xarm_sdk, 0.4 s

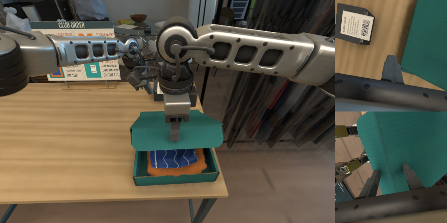R 378 -15 1023, -2 0 -100, 100 6 -2, 52. L 635 74 962, 26 -25 -93, -96 -6 -26, 0. Base. Head 0 42. Camera 124 0 1308, 74 0 -67, 0 -100 0
right.set_servo_cartesian([378.3, -14.6, 1023.5, -179.1, -0.1, 93.2])
right.set_gripper_position(400)
left.set_servo_cartesian([635.2, 74.3, 961.7, -164.6, -14.7, -90.6])
left.set_gripper_position(0)
base.move(0.0, 0.0, 0.0)
head.move(0.1, 42.0)

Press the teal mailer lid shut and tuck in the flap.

right.set_servo_cartesian([364.5, -15.9, 999.5, -184.3, -0.2, 93.1])
left.set_servo_cartesian([634.8, 74.4, 962.2, -164.6, -14.7, -90.7])
base.move(-0.1, 0.0, 0.0)
head.move(0.1, 42.1)
